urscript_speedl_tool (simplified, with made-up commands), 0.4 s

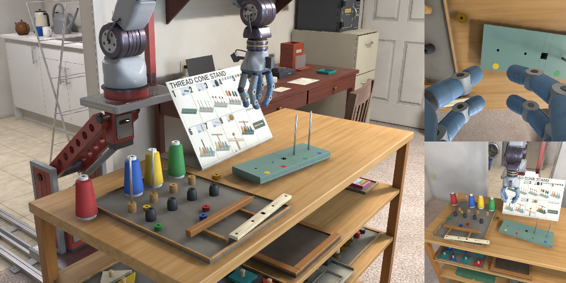R 125 328 1331, 0 100 0, 65 0 76, 24, tips 18 -20 147, 18 20 147, -18 20 146, -18 -20 146. Base. Camera 564, 0 32 95, 100 0 0

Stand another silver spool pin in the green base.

speedl(in_tool([0.058, -0.239, -0.020, 0.00, 0.00, 0.00]), a=5)
rq_move(207)
set_thumb([0.000, 0.000, 0.000])
set_index([0.000, 0.000, 0.000])
set_middle([0.000, 0.000, 0.000])
set_ring([0.000, 0.000, 0.000])
set_base([0.000, 0.000, 0.000])
